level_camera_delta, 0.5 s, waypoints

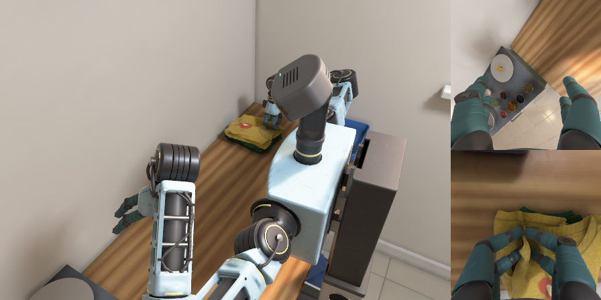R 174 930 1293, -4 100 -6, -50 -8 -86, 1, tips 19 -11 128, 19 6 125, -19 9 127, -19 -10 127. L -184 586 477, -39 91 16, 92 37 16, 112, tips 19 66 131, 19 -66 131, -19 -66 131, -19 67 131. Base. Camera 987, -3 63 77, 100 4 0

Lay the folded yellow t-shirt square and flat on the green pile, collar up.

R498500496500500499534t499484504i500518506m500521505r500484505 L500500500500500500500t500500500i500500500m500501500r500500500 B500500500
